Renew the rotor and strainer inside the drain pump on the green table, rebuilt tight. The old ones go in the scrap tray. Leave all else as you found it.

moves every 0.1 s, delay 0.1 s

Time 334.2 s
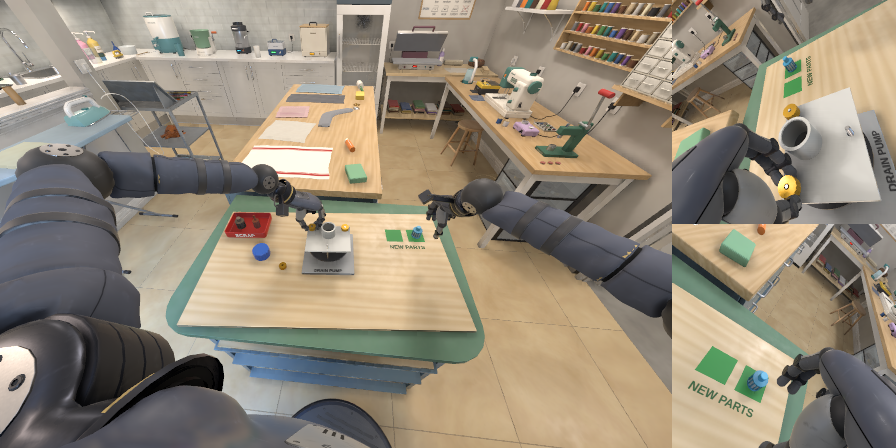C546 R574622363500600500512500599059t514509624i524584626m506583625r490540566l479539559e611566269 L481629370500600500409500458018t516470624i523437625m505437625r490457556l478458551e400549319 E522546

L501497500500478500500t500502500i500497500m500497500e496500497
L500497499500475500500t500502499i500496500m500496499e494507496
L500498499500474500500m500497500e495511497
L500499500500470500500t500502500m500498500r500501501l500501501
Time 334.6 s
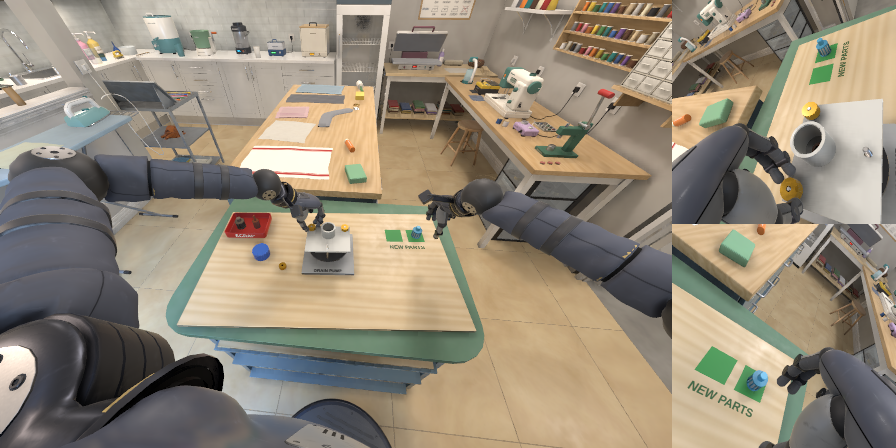C546 R574622364500600500512500599059t514509624i524584626m506583625r490540566l479539559e611566269 L481628370500600500429500429024t515473623i523433625m505433624r490457556l478458551e398551318 E522546

L499498500500465500500m500499501r500501502l500500503
L500498501500462500500i500499501r500502506l500501504
R500500500 L501499501500457500500i500499500m501499500r500501504l501503504
L501500500500451500500t500501500r500503504l501502505e530504521
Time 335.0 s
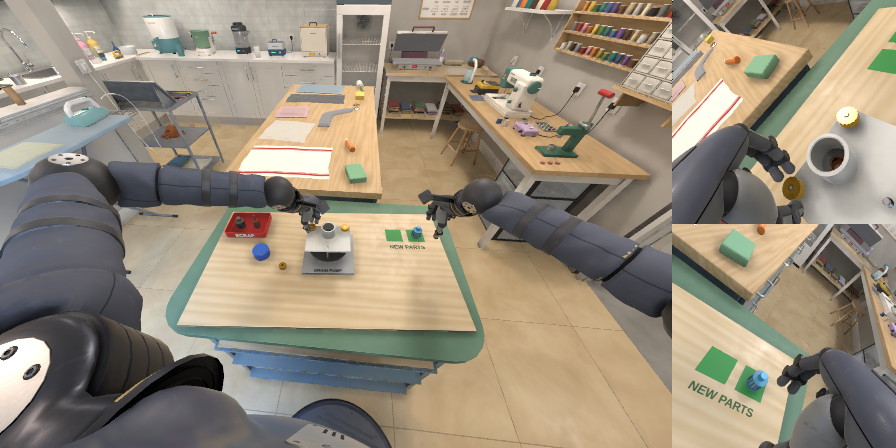C546 R574622364500600500512500599059t514509624i524584626m506583625r490540566l479539559e611566269 L481628370500600500479500402027t515474624i523432626m506432625r490459561l478460555e403554321 E522546

L500500500500447500500r500502503
L500500501500446500500r500501503e544504523
L500498500499446501500l500500502
L500495500499446501500r500499502
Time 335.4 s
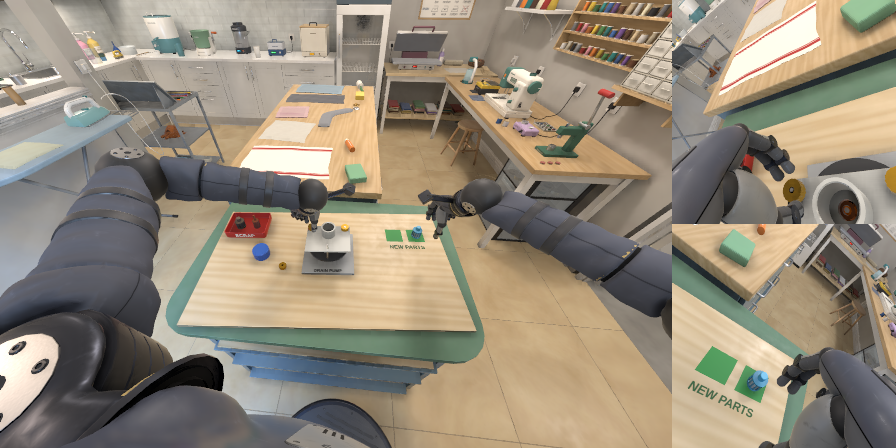C546 R574622364500600500512500599059t514509624i524584626m506583625r490540566l479539559e611566269 L481627371501600500556500417028t515475624i523432625m506432625r490461564l478461559e419556330 E522546

L500497499499446501500e541507513
R500499500 L500500498499446500500e538504510
Re500500500 L500501498499447500500r500500501e537493508
L500502499499448501500e536484507
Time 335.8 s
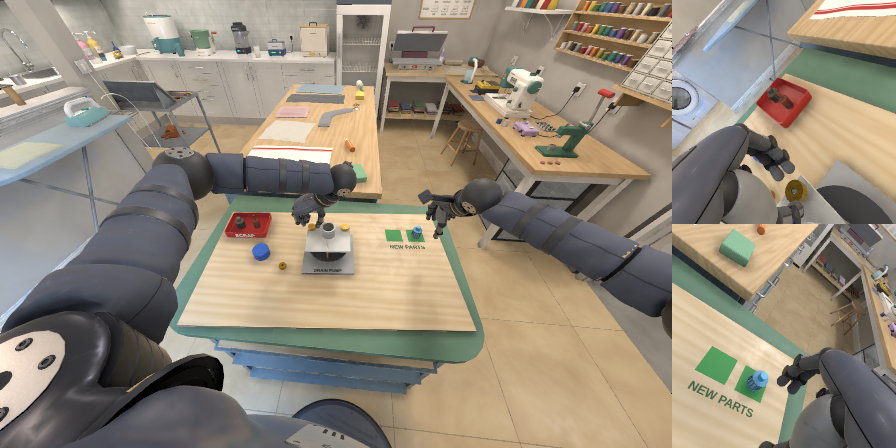C546 R574622364500600500512500599059t514509624i524584626m506583625r490540566l479539559e611566269 L481626370501600500597499474028t515475624i523432625m506432625r490460565l478461560e432558334 E522546

Re500501500 L501505500500455501500e532486504
L502509500500465500500e522498503
R500500499 L501507500500479499500e510503501
L500504500e503503500
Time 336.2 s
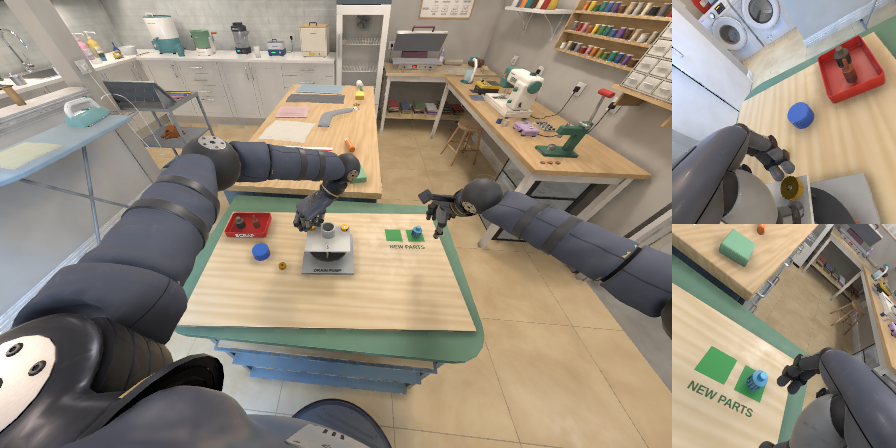C546 R574622363500600500512500599059t514509624i524584626m506583625r490540566l479539559e611566269 L481629370500600500593500537028t515475624i523432625m506432625r490460566l478461560e446554336 E522546

hold
hold
L500499500500502500500t500498500i500502500m500503500
Lt500497500i500504500m500504500
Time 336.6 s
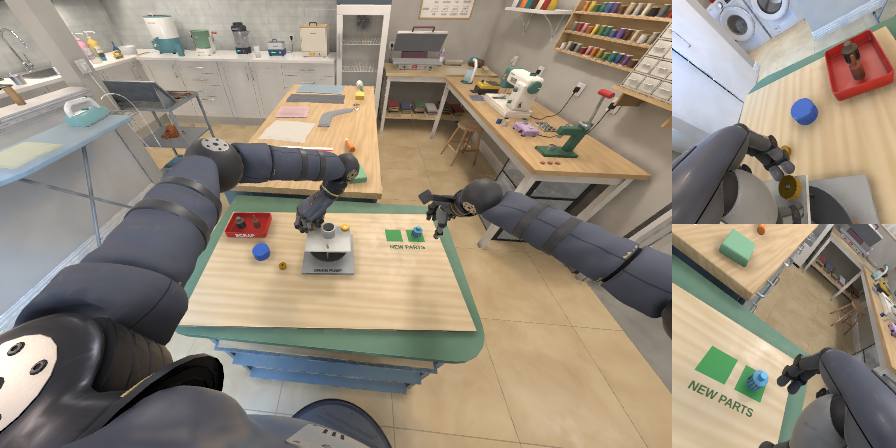C546 R574622363500600500512500599059t514509624i524584626m506583625r490540566l479539559e611566269 L481630370500600500593500536028t515475624i523432625m506432625r490460566l478461560e446555336 E522546

L500499500500503500500m500504500
L500500500500503500500t500497500i500504500m500504500
L500500500500503500500t500497500i500504500
L500500499500505500500m500500501
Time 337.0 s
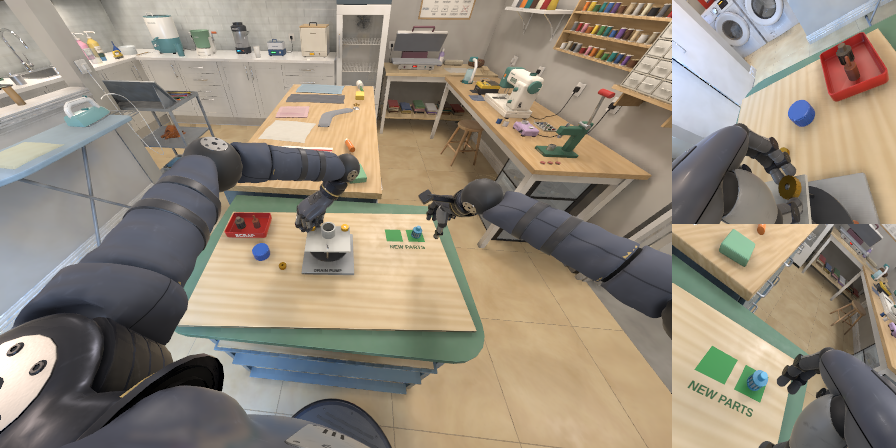C546 R574622363500600500512500599059t514509624i524584626m506583625r490540566l479539559e611566269 L481629370500600500595500532020t515471624i523436625m506437625r490460566l478461560e446554336 E522546

L500500500500516500500t500497500i500499500m500499500
L500500500500529500500t500493498i500503499m500504498r500499499l501500499
L500499499501542500500t501486496i499507498m499508497r500500497l501500497
L500499499501551500500t501485495i499509497m499510496e478484497
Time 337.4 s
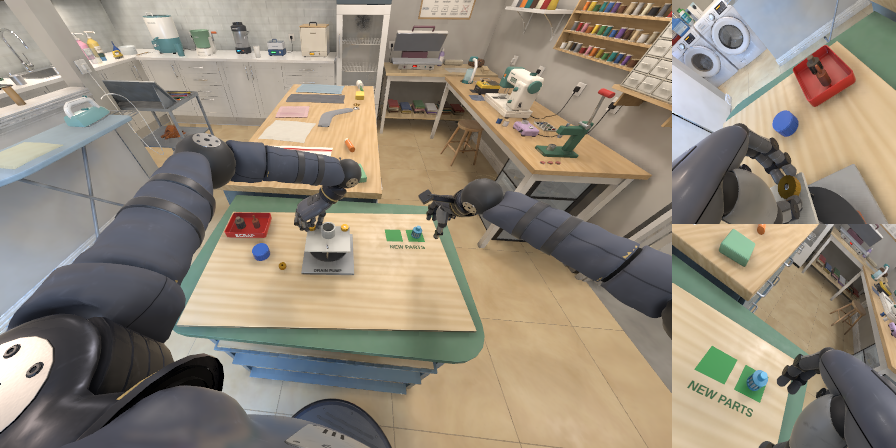C546 R574622363500600500512500599059t514509624i524584626m506583625r490540566l479539559e611566269 L481630370500600500600500492017t516469624i524437625m506437625r490460565l479461559e441551335 E522546

L499499499500555500500t501484495i499509497r500500497
L500499499500556500500t499482494i499509497m500509496r500500497l501500497e467484492
L500499499501556500500t497479492i498509497m500509496r500500497
L500499499500556500500t498478492i498510497m500510496r500500497e453501485
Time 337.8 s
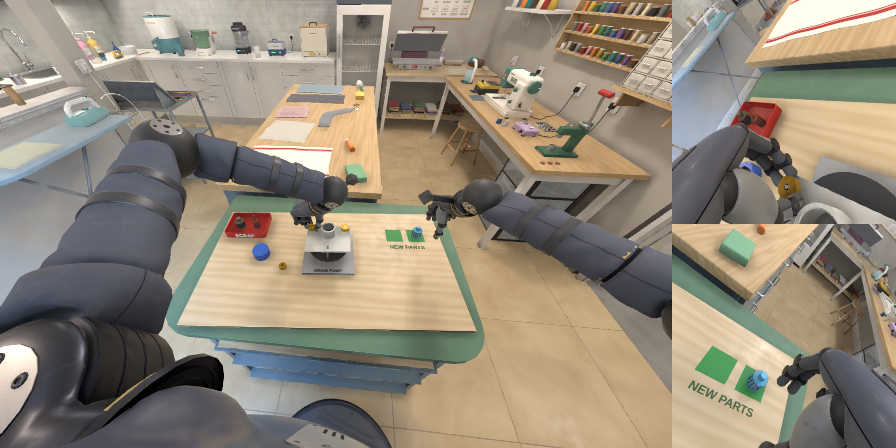C546 R574622363500600500512500599059t514509624i524584626m506583625r490540566l479539559e611566269 L481629370500600500560500420015t518468624i524439625m505439625r490460561l479461555e426545332 E522546

L499499499500556500500r500500497l500500498
L499499499501556500500t499480492l500500498e450508477
L499499500501553500500
R500499500 L498499500500550500500t498482493i498509497r500499498l500499498
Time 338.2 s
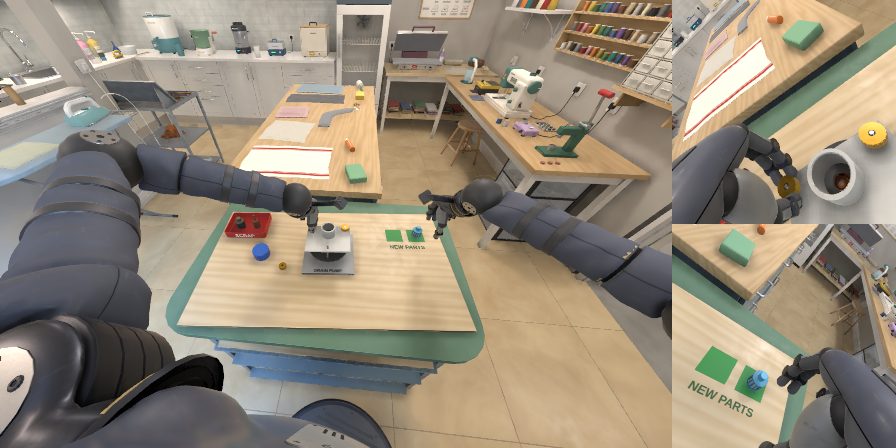C546 R574622363500600500512500599059t514509624i524584626m506583625r490540566l479539559e611566269 L481629370499600500481500402014t517467623i524438625m505438625r491460558l479461553e406547323 E522546

L498499501500541499500
L499499501500531499500t498484494
L499499501499525499500m501510495r499498499l500499499
L499499501499523500500e502489500
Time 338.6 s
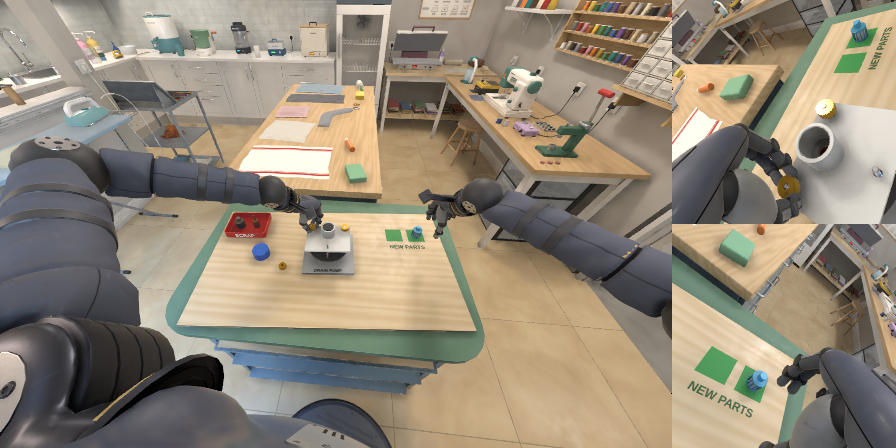C546 R574622364500600500512500599059t514509624i524584626m506583625r490540566l479539559e611566269 L481629370500600500434500425015t516468623i524438625m505438625r490459557l479460551e400546319 E522546

L499499501500523500500e501495500
L499499501500523500500t498482493m500511495r500498499l500499500e497509499
L499499501500524500500t498480492i498510496e496518499
L499499501500522500500
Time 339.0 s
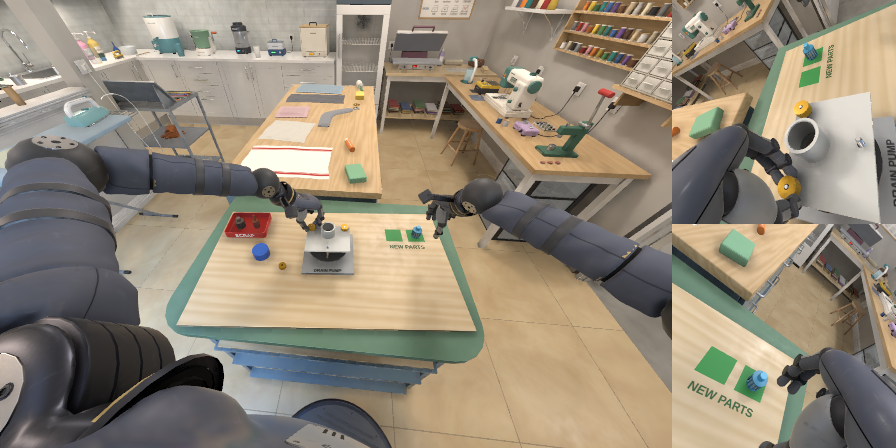C546 R574622364500600500512500599059t514509624i524584626m506583625r490540566l479539559e611566269 L481630370499600499414499448015t516468623i524438625m506438625r490457556l478458551e400546319 E522546

L499498501501513499500
hold
L500498501500500500500
R500500499
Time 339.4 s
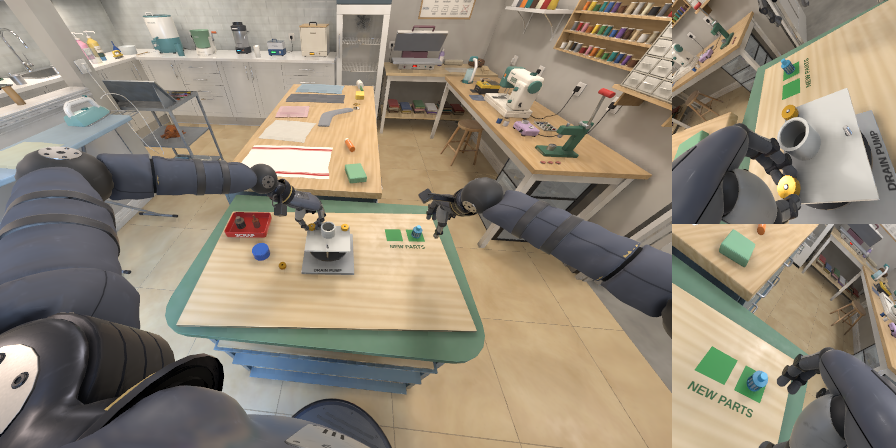C546 R574621364500600500512500599059t514509624i524584626m506583625r490540566l479539559e611566269 L481629370501600500407501463015t515468623i524439624m506437625r490457555l478458551e399550318 E522546

hold
L500498501500499500500t500486496i498506498m500508497
L500498501500496501500t500497499i500501499m500502499
L500498501501491501500t500501500i500499500m500499500
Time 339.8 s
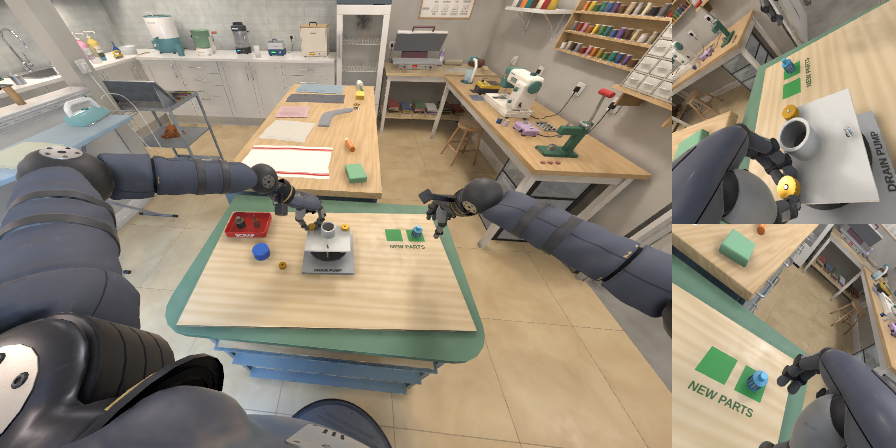C546 R574622363500600500512500599059t514509624i524584626m506583625r490540566l479539559e611566269 L481629370500600499408500460016t515469624i524438624m507437625r490457555l478458551e400550319 E522546

L500497501500483500500t500502500i500498500m500498500e496498497
L500497500500476500500t500503500i500497500m500496500e493503495
L500498499500474500500i500497500
L501497499500472500500
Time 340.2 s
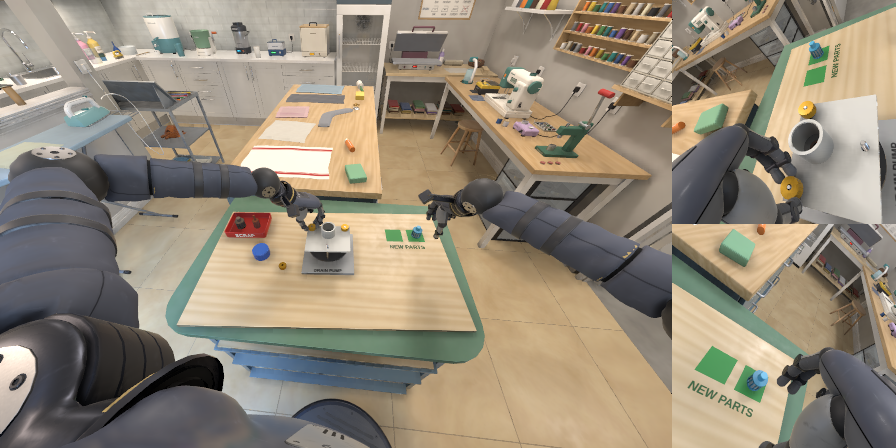C546 R574622363500600500512500599059t514509624i524584626m506583625r490540566l479539559e611566269 L481628370500600500425500434023t515472624i524435624m507434625r490457555l478458551e398550318 E522546

L500498500500468500500m500498500r500501502l500501501
L500499500500464500500t500501500i500498500r500504504l501503503
L501499500500460500500t500502501i500498501r500501505l500501504
L501499500500454500500r500501503l500501503
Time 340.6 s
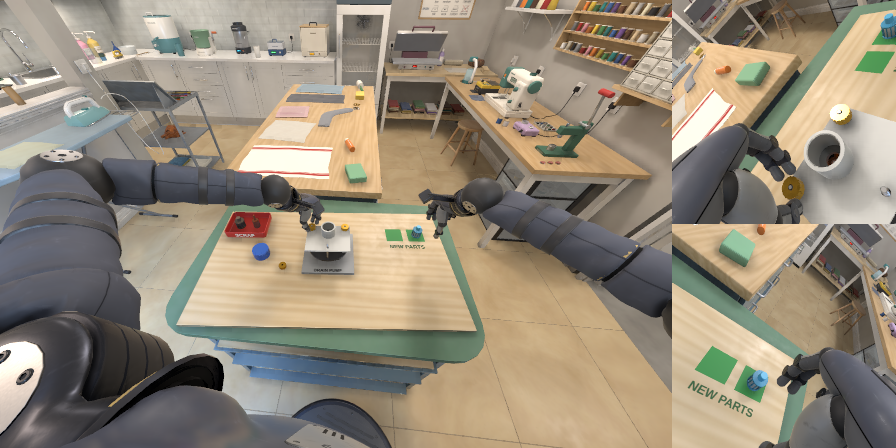C546 R574621364500600500512500599059t514509624i524584626m506583625r490540566l479539559e611566269 L481627370500600500469500405026t515474624i524433625m507432625r490459559l478460554e401552320 E522546

L500500501500449500500r500500506l500499504e535503522
L501500501500446500500i499499500l501501504
L500499501500446501500r500501505l501501504
L499497500499446501500r500500502e542505518
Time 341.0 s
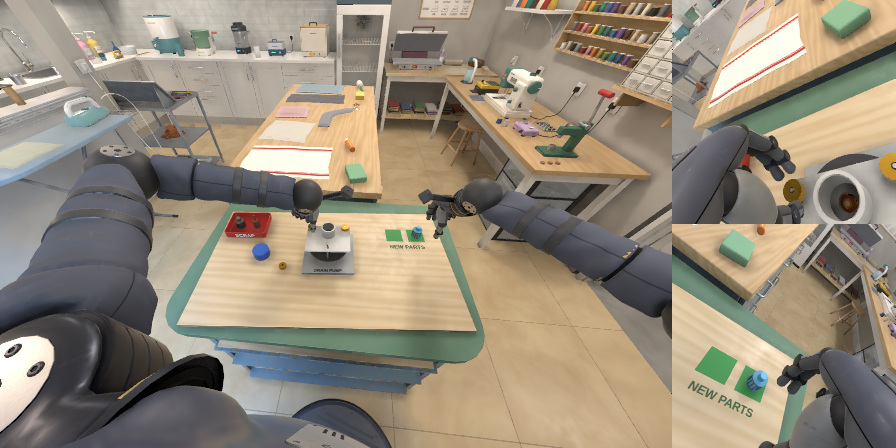C546 R574622363500600500512500599059t514509624i524584626m506583625r490540566l479539559e611566269 L481627371501600501546500411028t515475625i523432625m507432625r490460565l479461558e417555329 E522546

L499496499499446500500
L500497498499446500500
L500500498499447501500e537505509
L500502498499447501500e538490508
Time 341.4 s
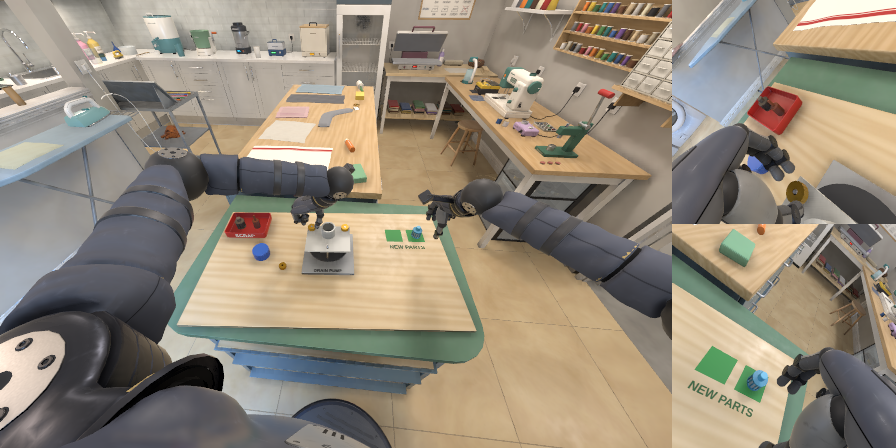C546 R574622363500600500512500599059t514509624i524584626m506583625r490540566l479539559e611566269 L481626370501600500593499463028t515475625i523431625m507432625r490460566l479461559e429558333 E522546

L501503499499450500500e534484506
Re500498500 L502507500500458500500e529488503
L501510500500470500500e520497501
L501505501500486500500
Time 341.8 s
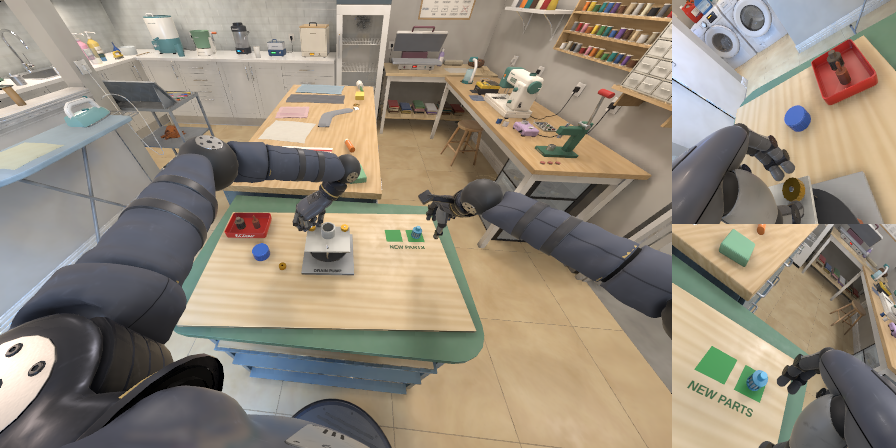C546 R574622363500600500512500599059t514509624i524584626m506583625r490540566l479539559e611566269 L481629370500600500594500534028t515475625i523431625m507432625r490460566l479461559e446554336 E522546

L500501500
L499500499500500499500
hold
L500500500500500500500
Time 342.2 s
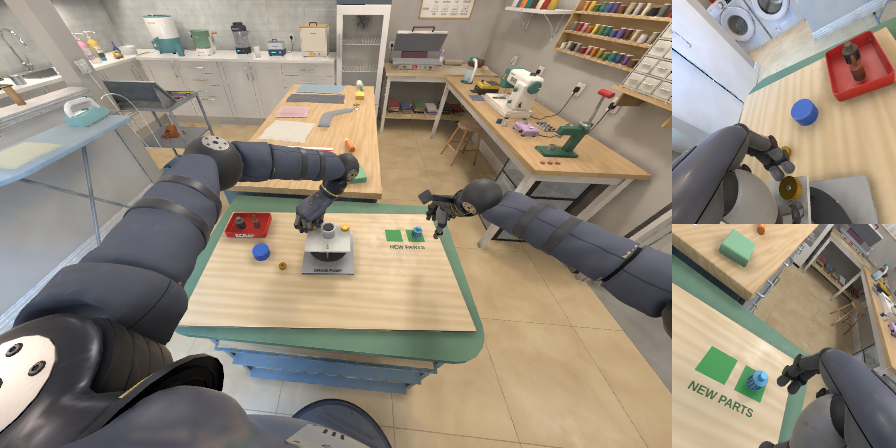C546 R574622364500600500512500599059t514509624i524584626m506583625r490540566l479539559e611566269 L481630370500600500593500537028t515475625i523431625m507432625r490460566l479461559e446554336 E522546

hold
hold
L500500500500501500500t500494500i500505500m500505500
L501501500500502500500
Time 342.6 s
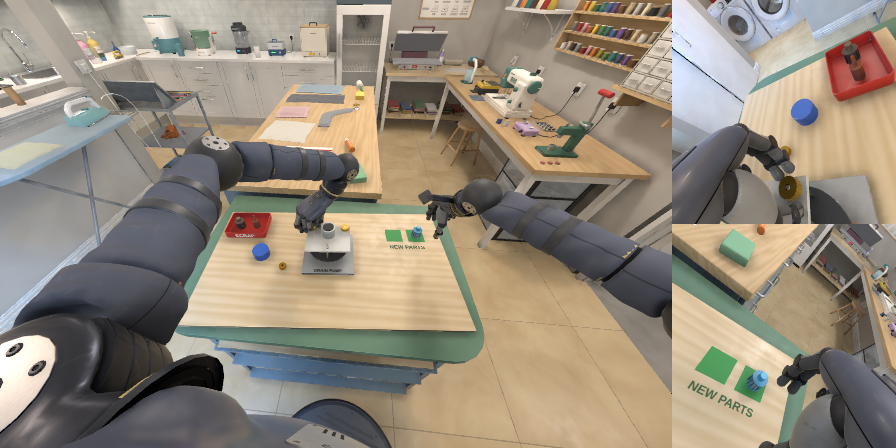C546 R574622363500600500512500599059t514509624i524584626m506583625r490540566l479539559e611566269 L481630370500600500593500537027t515474625i523432625m507433625r490460566l479461559e446554336 E522546

L501500500500503500500t500494500i500505500m500505500
L500500500500503500500t500498499i500501500m500501500
L500500500500503500500t501489497i500504499m499504498r500500498l500500499
L500500500500505500500t502480493i499509497m499509496r500500497l500500497
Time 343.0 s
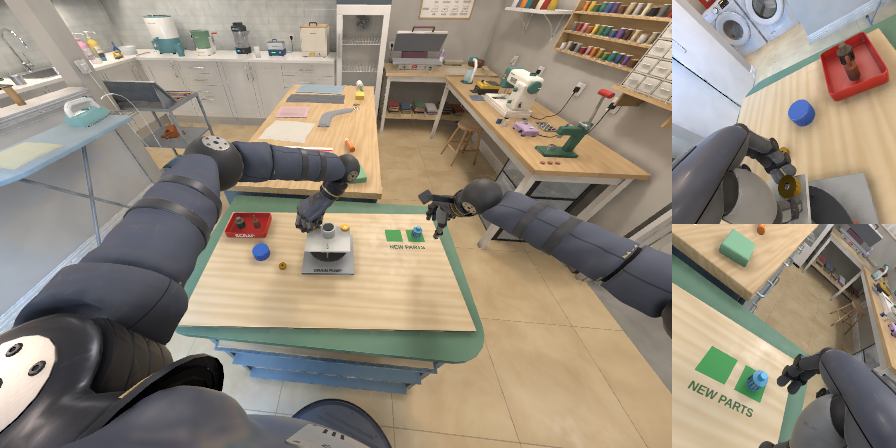C546 R574622363500600500512500599059t514509624i524584626m506583625r490540566l479539559e611566269 L481630370500600500594500533018t515470624i523436625m506436625r490460566l479461559e446554336 E522546

L500500500500516500500t502476491i499512496m499511495l501500497
L499499500500529500500r500500497
L499499499501542500500t502477492i498512496m500511496r500500497l501499498e483485498
L498499499501551500500t502477491l501499498
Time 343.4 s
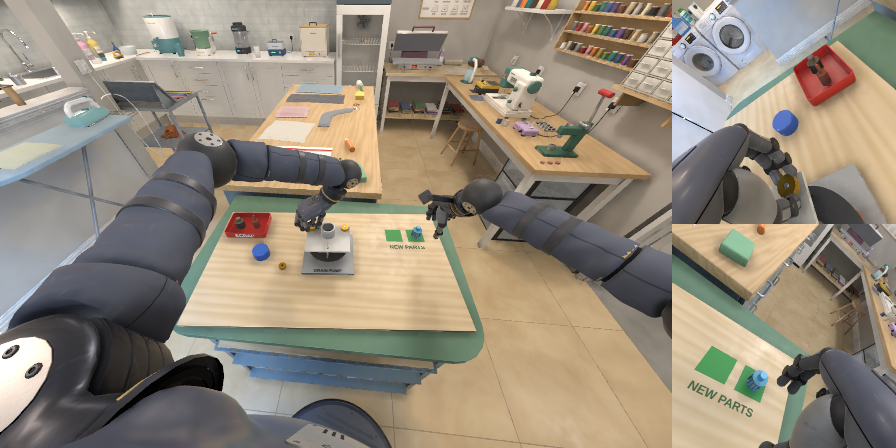C546 R574622363500600500512500599059t514509624i524584626m506583625r490540566l479539559e611566269 L481630370500600500600500492015t516467624i524437625m505437624r490460562l479461556e442550335 E522546

R499499500 L498499500500555500500r500500497l500500498
L499499500500556500500t499478491m500509496l500500498e466485492
L499500500500556500500t496480493i499508498m500507497r500500497l500500498e459493489
L499499500500556500500t495482494i499507498l500499498
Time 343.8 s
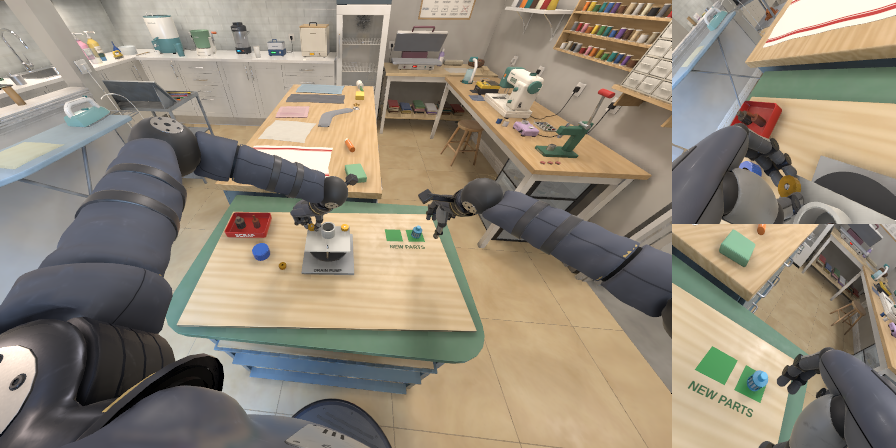C546 R574622364500600500512500599059t514509624i524584626m506583625r490540566l479539559e611566269 L481630370500600499560499420015t519468624i524438625m505438625r491460559l479460553e426545332 E522546

L500499500500557500500t495483494m501506497r499499498e446509480
L500500500501556500500t496485495i499507498l500499499
L499499501501553499500t496486495i499506498m501506497l500499499
R501501499 L500499501500550499500t496485495i499507498m500506498r500499499e471496481
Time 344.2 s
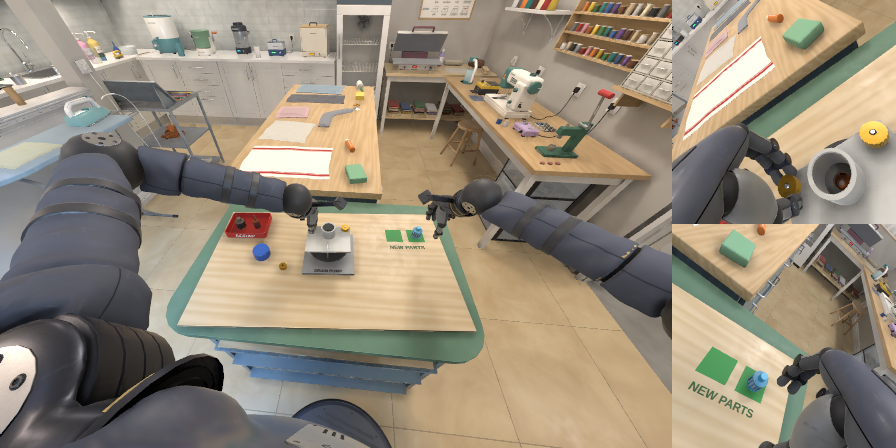C546 R574622364500600500512500599059t514509624i524584626m506583625r490540566l479539559e611566269 L481630370500600499481499402015t517468624i524437625m506438624r490459557l478459552e407548323 E522546

L501499501501542500500t496484495i498509497l500499499
R502500500 L502499500501531500500t497481493i498511496m500507497r500498499
L502499500500525499500t496482493m500506497
L501499500500524499500i499510497
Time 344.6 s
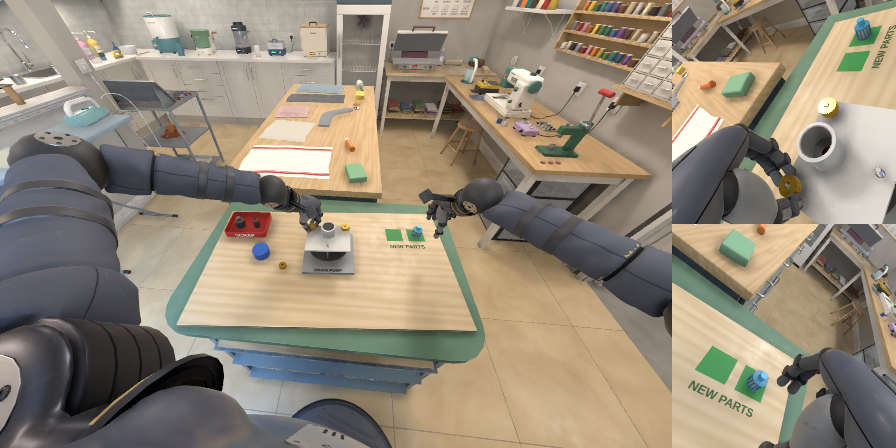C546 R574621363500600500512500599059t514509624i524584626m506583625r490540566l479539559e611566269 L481629370500600500435500424015t517468624i523437625m506439624r490457556l478458551e401544319 E522546

L501499500500523500500t496480493i499511497
L501499500500523500500t495478491i499513496m500507497e499503500
L502499500500524500500t495477491i498514495e495517499
L502499498500523500500t498479492m500505498
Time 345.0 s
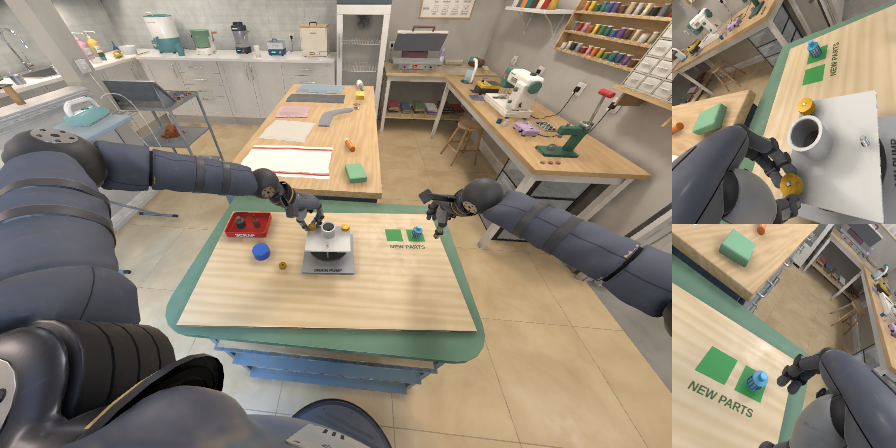C546 R574622363500600500512500599059t514509624i524584626m506583625r490540566l479539559e611566269 L480630370500600500413500450014t515467624i524436625m505441624r490457556l478458551e401546319 E522546

L502498498500516500500t498480493i498513496m501503499
L503498497500507500500t501482494i498515496m501503499e499509500
Lt503484495m501502499
Lt503487496i498510497m501500500
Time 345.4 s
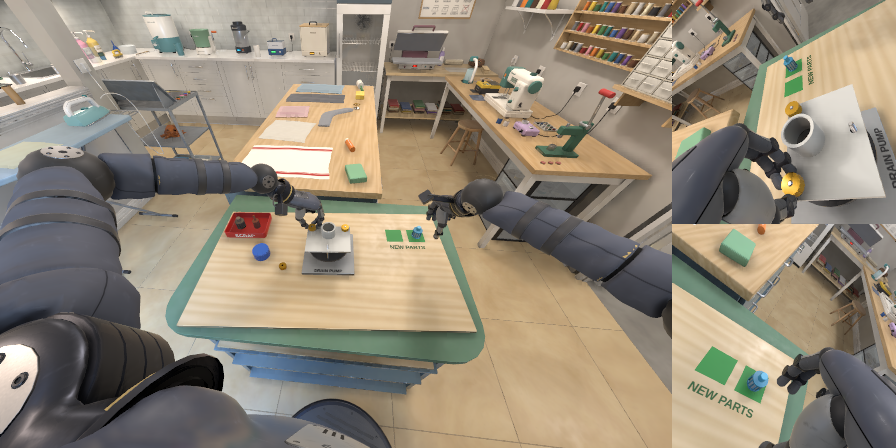C546 R574622363500600500512500599059t514509624i524584626m506583625r490540566l479539559e611566268 L481630371500600500408500462011t511466623i524436626m506443624r490457556l478458551e400551318 E522546

Lt502490497i499508497m500499500
L503499496499502500500t501496499i499504499
L503499496500503500500t499500500i501500500
L503499496500503501500t500501500i500498500m500498500
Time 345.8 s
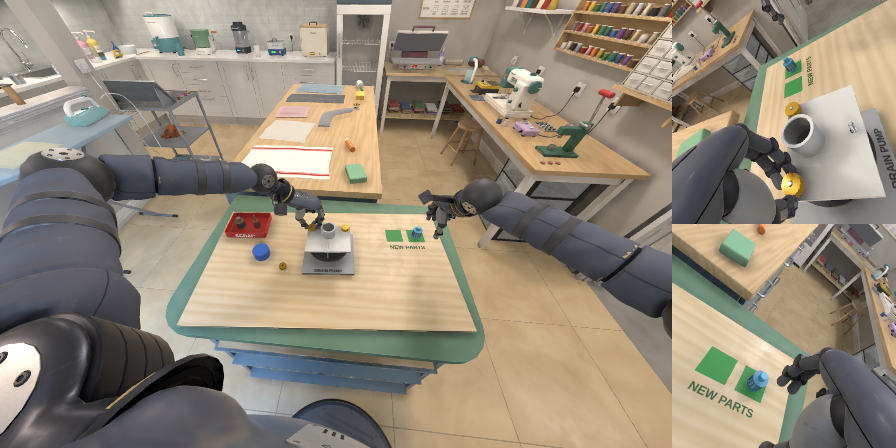C546 R574622363500600500512500599059t514509624i524584626m506583625r490540566l479539559e611566268 L481630371501600501407501464014t512468624i524435626m506442624r490457556l478458551e400551318 E522546

L502499496499503501500t500502500i500497500m500497500
L500492497t500502499i500495500m500497500
R499499500 L498483497t502507500i500494500m500490500r500501504l500501503
R499499500 L490482492500495500500t504508500i500496500m500489501
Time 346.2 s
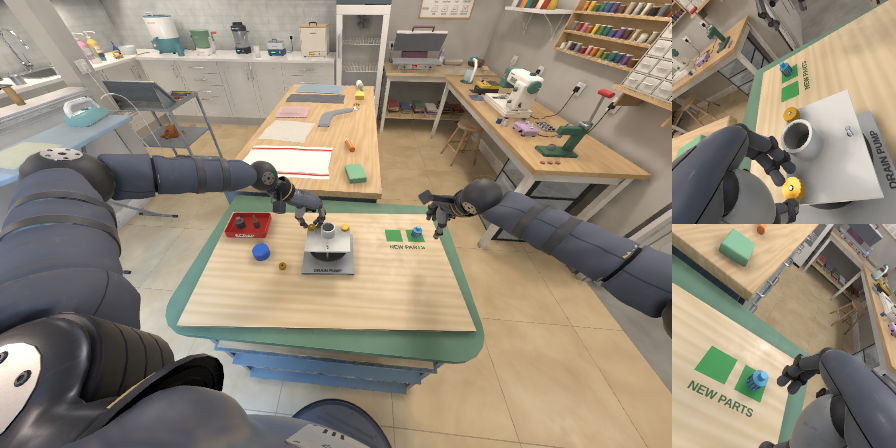C546 R574622363500600500512500599059t514509624i524584626m506583625r490540566l479539559e611566269 L480626370500600500406500466023t511472623i524430626m506436624r490457557l478458551e399550318 E522546

L481489485500488500500t503506501m500492501r500502507l501502506
L472502478500482500500l500501503
L467513473500478500500t501500500r500499503l500500503
L466522472499478500500t501500500r500500502l500500502
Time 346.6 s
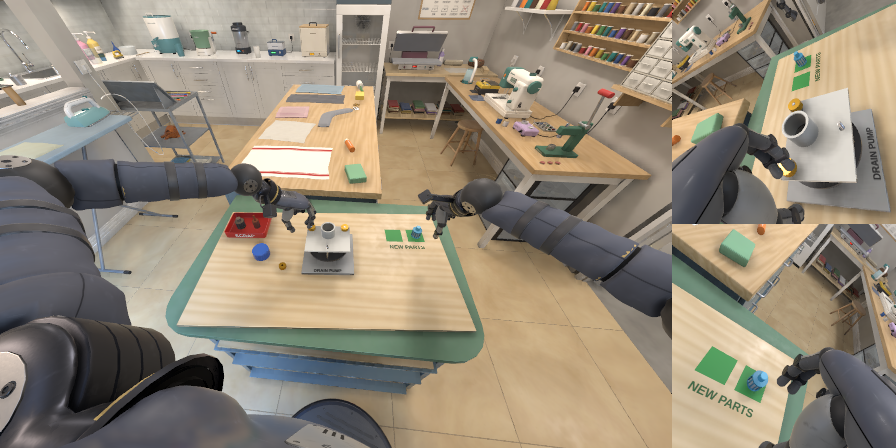C546 R574622364500600500512500599059t514509624i524584626m506583625r490540566l479539559e611566269 L469626361500600500417500444034t514478624i524428626m506428625r490459563l478460556e387550307 E522546

L468528474499479500500r500500502
Re500499500 L474534479500483500500e485516478
R501500500 L481538485500487500500l501500501
L488534491500492501500r500501501
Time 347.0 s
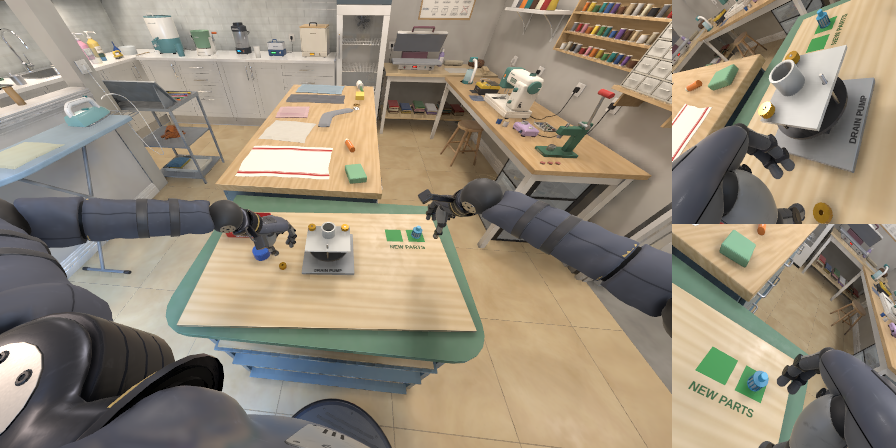C546 R574622364500600500512500599059t514509624i524584626m506583625r490540566l479539559e611566269 L459638353501600500433500426034t515478624i524428626m506428625r490459565l478460558e380555298 E522546

L495526496500496501500
L499515499l500501501
R501500499 L500505500
hold
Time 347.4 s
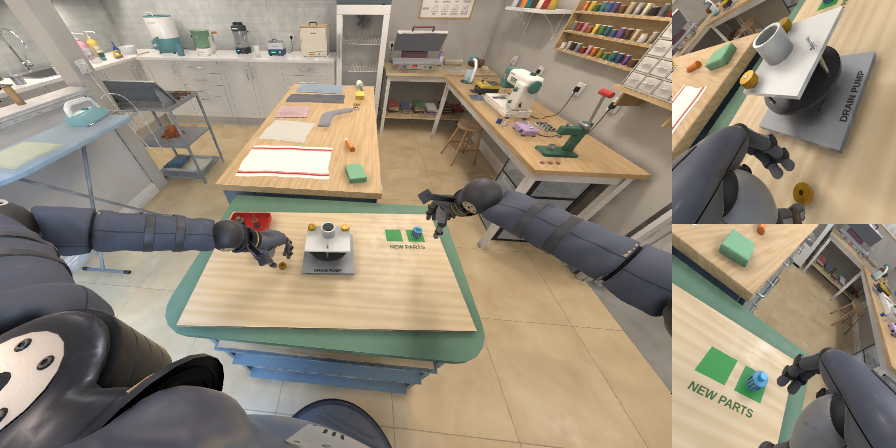C546 R574622363500600500512500599059t514509624i524584626m506583625r490540566l479539559e611566269 L456648351500600500437500422034t515478624i524428626m506428625r490460566l479461559e381558299 E522546

R499500500 L499499499
hold
R500500500 L500501500
L501508501
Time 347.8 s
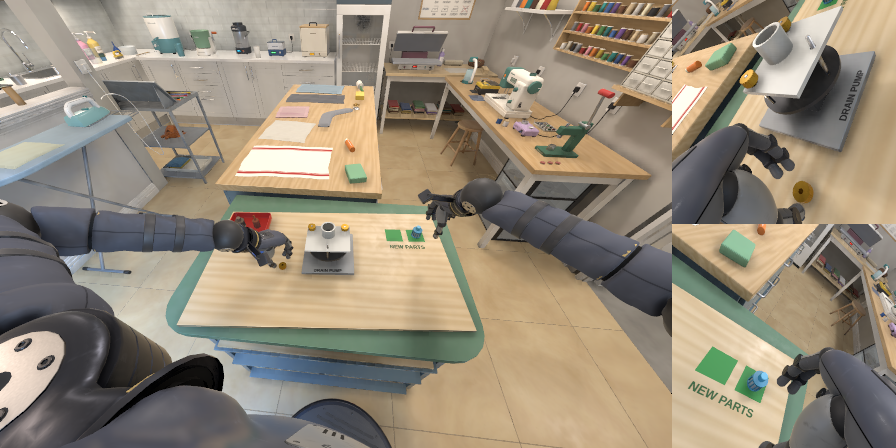C546 R574622364500600500512500599059t514509624i524584626m506583625r490540566l479539559e611566269 L456648351500600500437500422034t515478624i524428626m506428625r490460566l479461559e381558299 E522546

L500517501500499500500
L500519501
L500516500
L500509500
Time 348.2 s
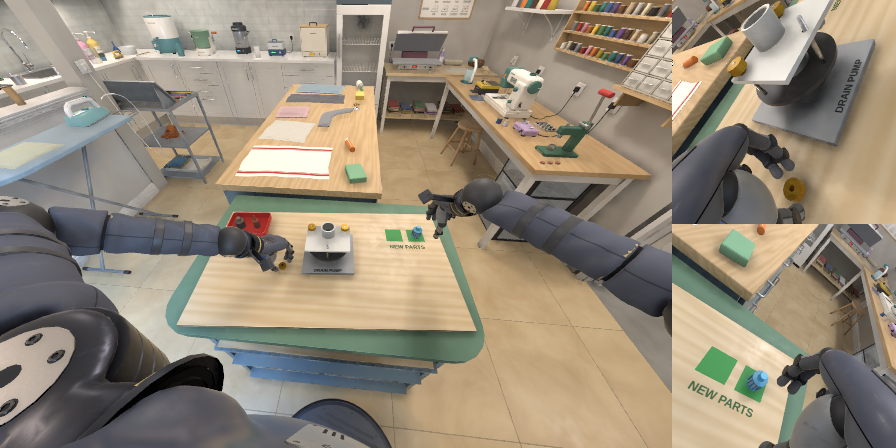C546 R574622364500600500512500599059t514509624i524584626m506583625r490540566l479539559e611566269 L456655351500600500438500421034t515478624i524428626m506428625r490460566l479461559e383560302 E522546

hold
L500500500
hold
Lt500498500i500504500m500502500
Lt500495500i500506500m500510500
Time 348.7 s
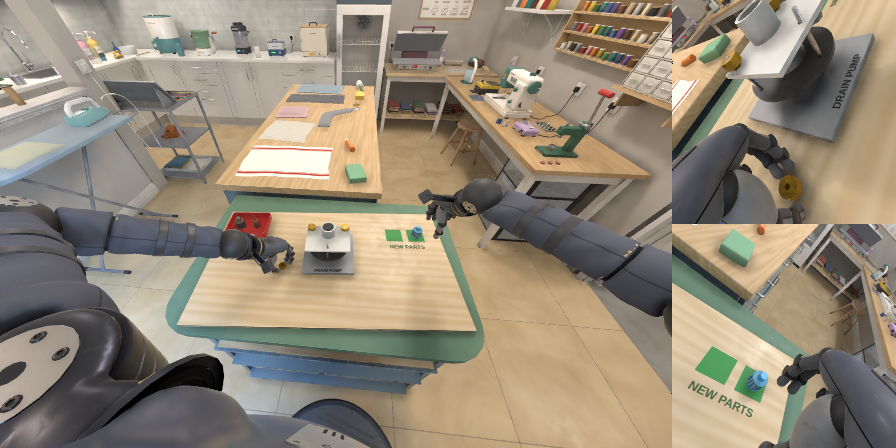C546 R574622364500600500512500599059t514509624i524584626m506583625r490540566l479539559e611566269 L456656351500600500438500421034t515478624i524428626m506428625r490460566l479461559e383560302 E522546

Li500506500m500507500
Lt500496500i500506500m500505500
Lt500496500i500505500m500503500
Lt500496500
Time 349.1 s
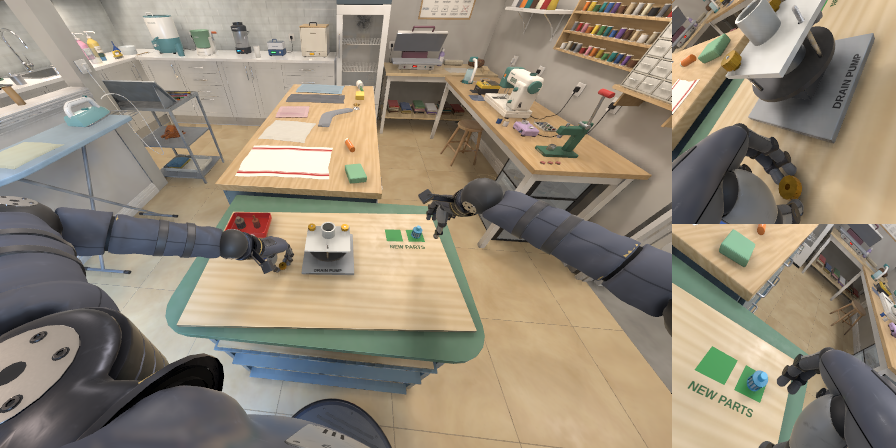C546 R574622364500600500512500599059t514509624i524584626m506583625r490540566l479539559e611566269 L456656351500600500438500421022t515473624i524435626m506436625r490460566l479461559e384560302 E522546

Lt500496500
Lt501493498i499505498m500503498r500500499
Lt502484495i498510497m500507497r500500497l501500498
Lt502480493i498512496m500509496
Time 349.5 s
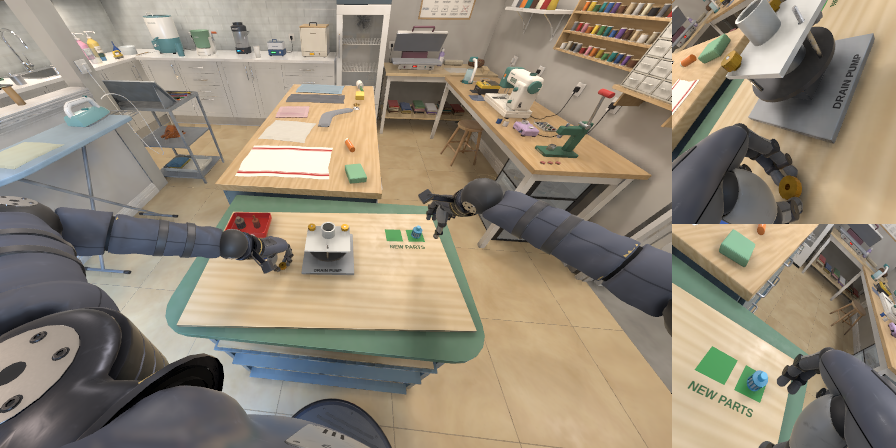C546 R574622364500600500512500599059t514509624i524584626m506583625r490540566l479539559e611566269 L456656351500600500438500421018t515471624i524438626m506438625r490460566l479461559e384560302 E522546

L500499499t502479492i498512496m500509496r500500497l501499497
L500491500r500500497
L500479500t503481493r500500497l501500497
L504467499500501500500r500500497l500500498
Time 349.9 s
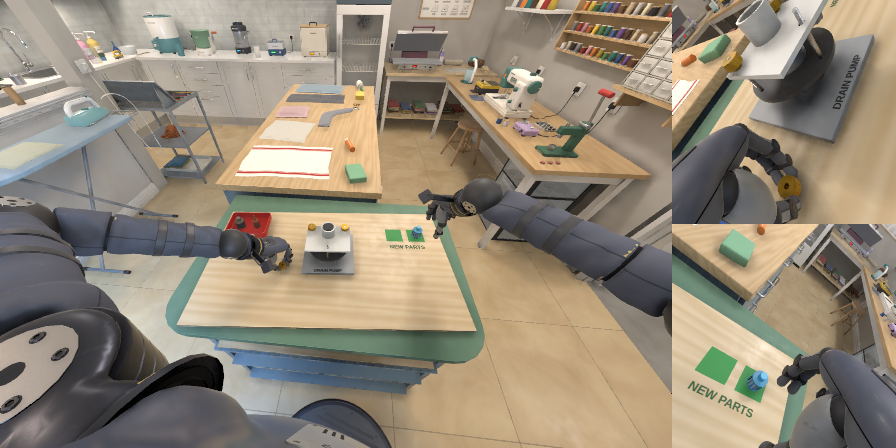C546 R574622363500600500512500599059t514509624i524584626m506583625r490540566l479539559e611566269 L456653351500600500438500421015t514469623i524439625m506438625r490460562l479460556e382559300 E522546

L508458499500503500500
L514455500500505500500t503482494r500499497l500500498
L520456500500506500500
L528460501500508500500i498511496l500499498
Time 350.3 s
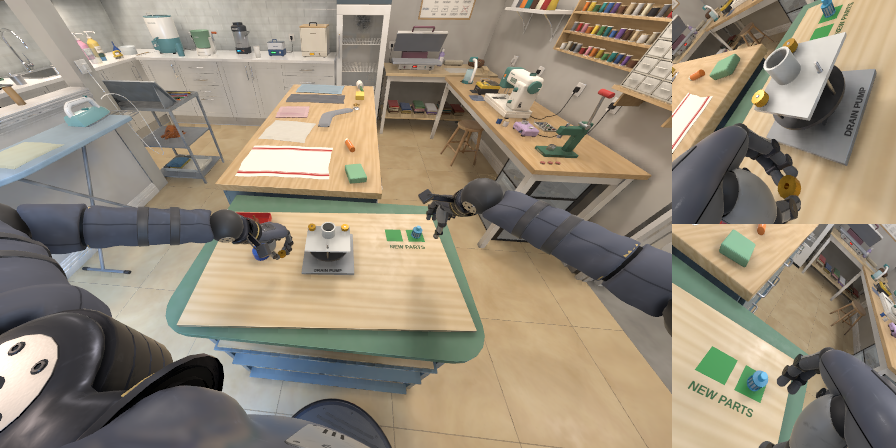C546 R574622364500600500512500599059t514509624i524584626m506583625r490540566l479539559e611566269 L461635351500600500434500425015t514469623i524439625m506438625r490460559l479460554e380556297 E522546

L534464501500510500500t503483494r499499498e512490517
L539470500500512500500t503483495m499508497l500499499e518488524
L543476500500513500500i497510497r500499499l500499499e522487528
L544485500500513500500r500498499e528488531
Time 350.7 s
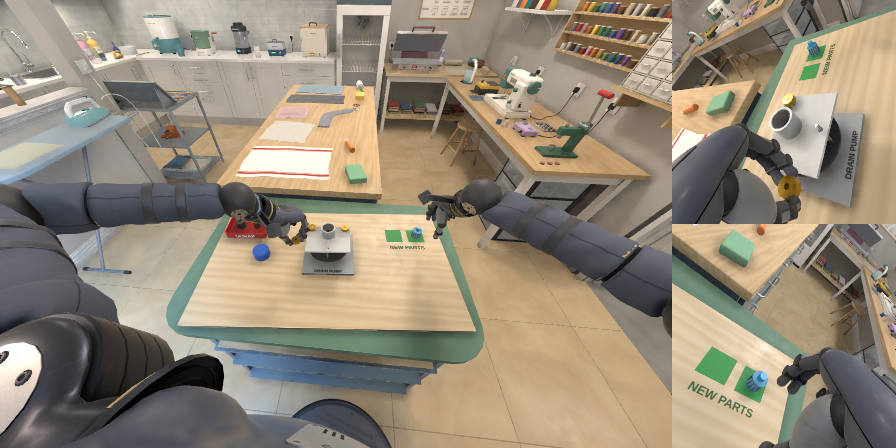C546 R574622364500600500512500599059t514509624i524584626m506583625r490540566l479539559e611566269 L476621351500600500423500436015t514469624i525439625m506439625r490459557l478459552e387552307 E522546

L544492501500513500500
L534503500500510499500
L520512500500506499500t503485495i499510496m500506497
L507511500t503486496i499509497
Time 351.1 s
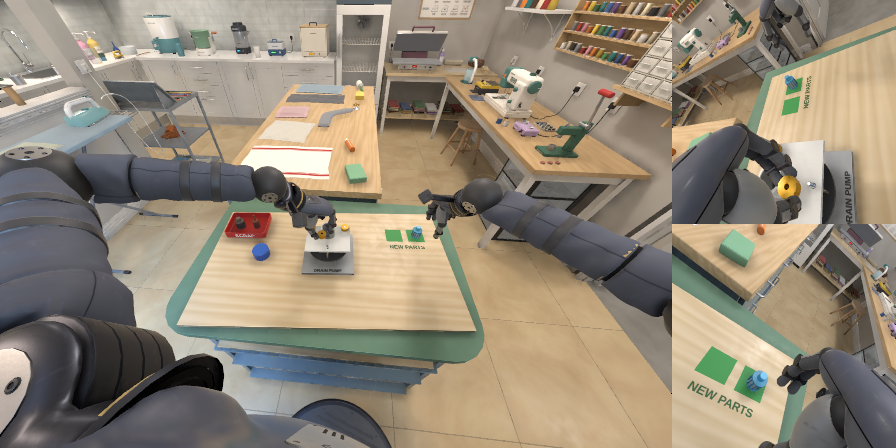C546 R574622364500600500512500599059t514509624i524584626m506583625r490540566l479539559e611566269 L491618351500600500414500450016t515469624i523438626m506439625r490457556l478459551e396549316 E522546

L501504499500501500500
Lt503483495i498510497
Lt503482494m500507497
L501500500t502481494i498512496m500508497
